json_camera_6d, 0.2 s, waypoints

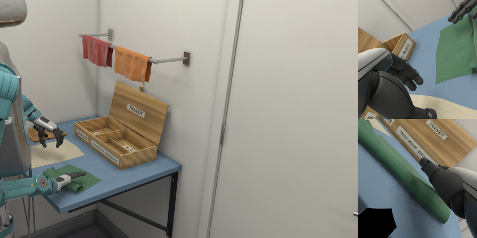R -457 312 1568, 12 73 67, 46 -64 62, 30, tips 55 104 74, 26 143 97, 4 154 102. L -585 118 1744, 4 93 36, -100 2 4, 44, tips 15 -17 124, 21 -76 125, 4 -77 126. Base. Camera 1675, 9 -93 -36
{"right": {"position": [-0.457, 0.312, 1.568], "rotation": [-0.881, -0.237, 0.409, 0.458, -0.640, 0.617], "gripper": 0.030, "thumb": [0.055, 0.104, 0.074], "index": [0.026, 0.143, 0.097], "middle": [0.004, 0.154, 0.102]}, "left": {"position": [-0.585, 0.118, 1.744], "rotation": [-0.028, 0.357, -0.934, -0.999, 0.023, 0.039], "gripper": 0.044, "thumb": [0.015, -0.017, 0.124], "index": [0.021, -0.076, 0.125], "middle": [0.004, -0.077, 0.126]}, "base": [0.000, 0.000, 0.000]}

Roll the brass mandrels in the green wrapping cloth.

{"right": {"position": [-0.468, 0.312, 1.584], "rotation": [-0.881, -0.237, 0.409, 0.459, -0.639, 0.617], "gripper": 0.030, "thumb": [0.055, 0.104, 0.075], "index": [0.026, 0.143, 0.097], "middle": [0.004, 0.153, 0.103]}, "left": {"position": [-0.591, 0.113, 1.759], "rotation": [-0.107, 0.352, -0.930, -0.993, 0.003, 0.115], "gripper": 0.045, "thumb": [0.015, -0.017, 0.124], "index": [0.021, -0.076, 0.125], "middle": [0.004, -0.077, 0.126]}, "base": [0.000, 0.000, -0.001]}
